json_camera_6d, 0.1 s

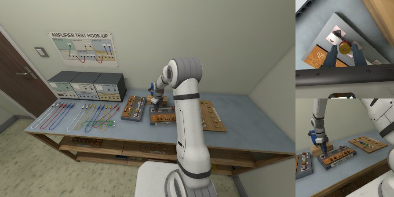R 77 75 858, 0 73 68, 65 -52 56, 33. Base. Camera 717, 0 -73 -68
{"arm": {"position": [0.077, 0.075, 0.858], "rotation": [-0.759, -0.447, 0.473, 0.651, -0.517, 0.556], "gripper": 0.033}, "base": [0.000, 0.000, 0.000]}

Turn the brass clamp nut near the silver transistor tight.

{"arm": {"position": [0.077, 0.075, 0.858], "rotation": [-0.758, -0.448, 0.474, 0.652, -0.516, 0.555], "gripper": 0.013}, "base": [0.000, 0.000, 0.000]}
